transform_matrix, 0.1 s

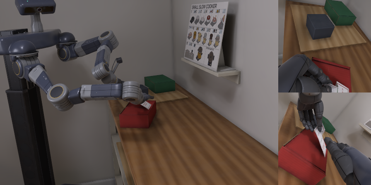R 608 -166 961, -1 35 -94, -1 94 35, 28, tips 56 104 74, 26 140 101, 4 154 102, -18 142 102, -39 121 88. L 535 9 993, 74 13 -66, 40 -88 27, 0, tips 15 -41 124, 22 -50 126, 4 -49 123, -13 -48 121, -28 -49 109. Base. Camera 933 -1383 1421, -25 93 -28, 97 24 -6
right matrix: -1.000 -0.013 -0.005 0.608 -0.014 0.938 0.345 -0.166 0.001 0.346 -0.938 0.961; gripper: 0.028; thumb: 0.056 0.104 0.074; index: 0.026 0.140 0.101; middle: 0.004 0.154 0.102; ring: -0.018 0.142 0.102; little: -0.039 0.121 0.088
left matrix: 0.549 0.395 0.737 0.535 0.461 -0.878 0.128 0.009 0.697 0.270 -0.664 0.993; gripper: 0.000; thumb: 0.015 -0.041 0.124; index: 0.022 -0.050 0.126; middle: 0.004 -0.049 0.123; ring: -0.013 -0.048 0.121; little: -0.028 -0.049 0.109
base: 0.000 0.000 0.000

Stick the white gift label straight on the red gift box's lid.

right matrix: -1.000 -0.013 -0.006 0.608 -0.014 0.938 0.345 -0.166 0.001 0.345 -0.939 0.961; index: 0.027 0.143 0.097; middle: 0.004 0.154 0.101; ring: -0.017 0.145 0.098; little: -0.040 0.123 0.085
left matrix: 0.534 0.390 0.750 0.528 0.462 -0.878 0.127 0.008 0.708 0.279 -0.649 0.983; thumb: 0.018 -0.053 0.120; index: 0.020 -0.039 0.121; middle: 0.004 -0.047 0.122
